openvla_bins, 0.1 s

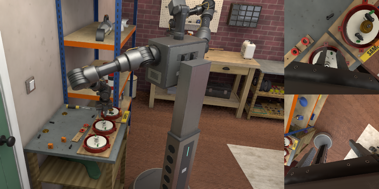R 245 -388 1972, -7 90 44, 77 -23 60, 110. L -278 145 1634, -20 77 60, 91 -8 41, 30. Base. Camera 949, 7 -90 -44

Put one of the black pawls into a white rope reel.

128 128 128 128 128 128 255 124 126 132 121 149 142 119 128 128 128
